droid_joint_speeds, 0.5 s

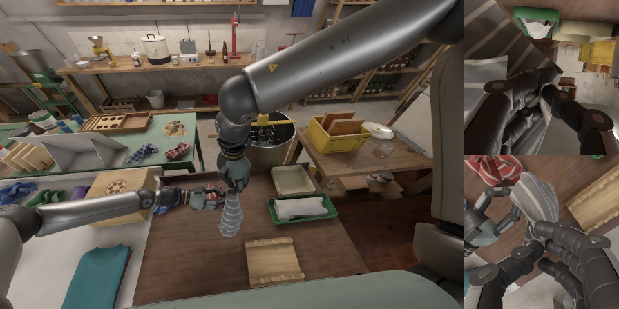R joints 132 15 -117 123 -56 26 -39, 403 -40 350, 0 0 -100, -57 -82 0, 0, tips 0 -6 143, 23 2 144, 0 11 148, -23 1 144. L joints 61 46 -105 98 -2 29 -40, 458 -10 163, 0 -96 -27, 100 1 -1, 1, tips 0 9 146, 23 5 144, 0 -9 148, -23 1 145. Torso joints 851. Base. Camera 135 -8 778, 68 -8 -73, -11 -99 0

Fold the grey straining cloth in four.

[-0.03, -0.02, -0.04, -0.02, 0.04, -0.03, -0.25, 1.00, 0.000, 0.000, 0.000, 0.000, 0.000, 0.000, 0.000, 0.000, 0.000, 0.000, 0.000, 0.000, 0.20, 0.15, -0.06, 0.16, -0.26, -0.16, 0.00, 1.00, 0.000, 0.000, 0.000, 0.000, 0.000, 0.000, 0.000, 0.000, 0.000, 0.000, 0.000, 0.000, 0.000, 0.000, 0.000, 0.000]
